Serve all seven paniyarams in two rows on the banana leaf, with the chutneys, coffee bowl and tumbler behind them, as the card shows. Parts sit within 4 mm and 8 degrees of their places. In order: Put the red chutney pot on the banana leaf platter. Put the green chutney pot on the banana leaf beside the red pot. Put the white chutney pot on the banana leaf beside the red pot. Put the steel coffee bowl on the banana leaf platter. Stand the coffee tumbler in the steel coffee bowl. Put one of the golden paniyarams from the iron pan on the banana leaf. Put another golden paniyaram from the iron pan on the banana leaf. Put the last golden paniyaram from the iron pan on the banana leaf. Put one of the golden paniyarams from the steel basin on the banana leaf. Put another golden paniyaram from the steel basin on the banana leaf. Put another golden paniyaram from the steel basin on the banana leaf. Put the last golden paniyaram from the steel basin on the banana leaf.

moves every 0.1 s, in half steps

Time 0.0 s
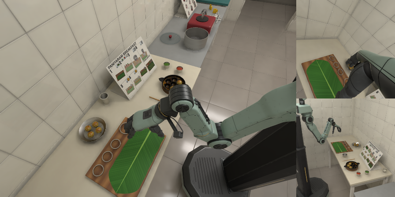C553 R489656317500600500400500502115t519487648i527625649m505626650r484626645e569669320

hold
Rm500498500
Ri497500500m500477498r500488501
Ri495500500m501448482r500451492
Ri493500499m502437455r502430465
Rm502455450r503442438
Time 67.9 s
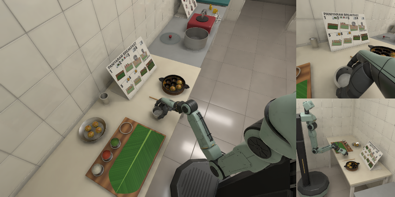C553 R504725388446583487476500597045t519512648i519600650m508553577r486551568e584717298

R457464481
R439468472
R425474463
R417476461
R413480459498498502500
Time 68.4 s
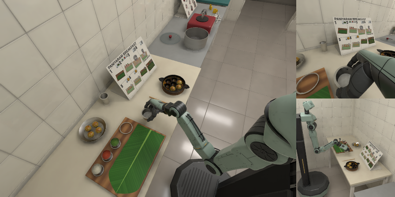C553 R485717379446583487476500597045t519512648i519600650m508553576r486551567e578716303

R411484459
R411488459
R411490457
R415498459
R423504463
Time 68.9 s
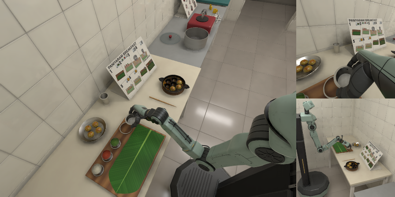C553 R463715368446583486475500597045t519512648i519600650m508553576r486551567e567714307

R437512470
R453518476
R472522487
R488520496
R496512498
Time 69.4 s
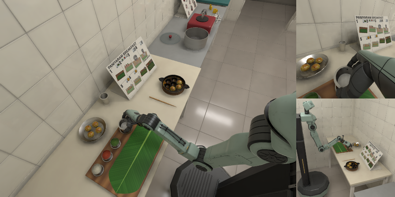C553 R452721362446583486475501597045t519512648i519600650m508553576r486551567e562713306

hold
hold
R502508500502502500500
R502518500
R500520500
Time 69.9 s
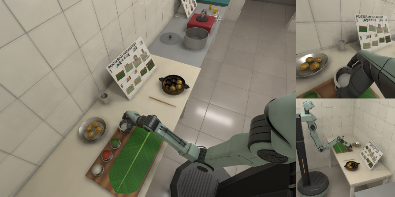C553 R452723362445583487476500597045t519512648i519600650m508553576r486551567e563714306

R500518500
R500514500
R500510500t501510500i501491500r500501500
R500506500t500503500i500497500r500501500
Rt500499500i500501500r500499500
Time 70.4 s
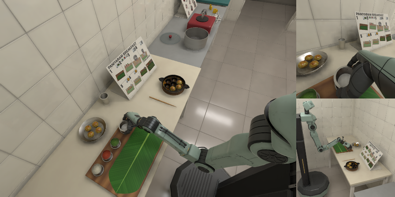C553 R452726362445583487476500597046t519511649i519601650m508553576r486552567e565714305

Rr500499500
hold
Rt500499500i500501500
Rt500497500i500503500
Rt500493500i500507500m500499504r500499503
